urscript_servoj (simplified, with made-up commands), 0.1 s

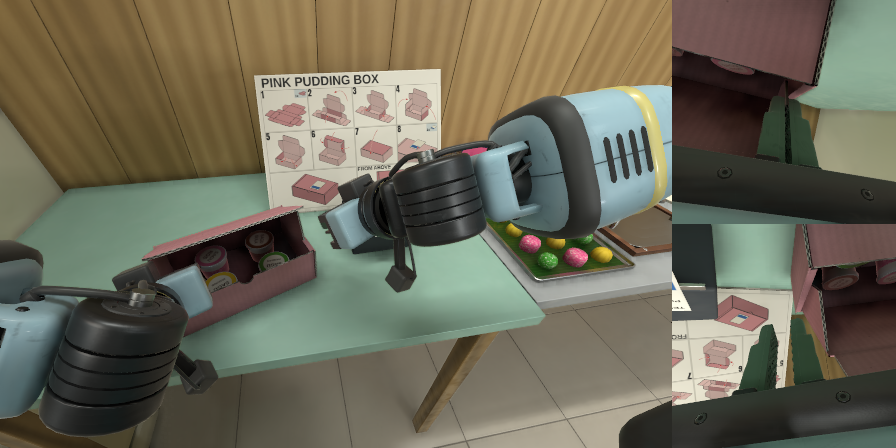R joints 150 43 -114 129 47 -56 80, 553 -113 131, 74 28 -61, -39 92 -5, 14. L joints 148 26 -118 132 46 -92 128, 520 137 93, 81 20 -56, -27 96 -4, 2. Torso joints 317. Base. Head -16 40. Camera 224 -24 407, 73 -21 -64, -28 -96 0
right: servoj([2.6098, 0.7507, -1.9911, 2.2462, 0.8254, -0.9786, 1.4000])
right: rq_move(223)
left: servoj([2.5755, 0.4467, -2.0670, 2.3034, 0.8103, -1.6095, 2.2269])
left: rq_move(251)
set_torso([0.317])
set_base([0.000, 0.000, 0.0000])
set_head([-0.2809, 0.6999])

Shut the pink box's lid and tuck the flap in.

right: servoj([2.6565, 0.8009, -1.9305, 2.1743, 1.0953, -0.9081, 1.0267])
left: servoj([2.5786, 0.4484, -2.0648, 2.3036, 0.8115, -1.6074, 2.2251])
left: rq_move(255)
set_torso([0.315])
set_head([-0.2792, 0.6998])
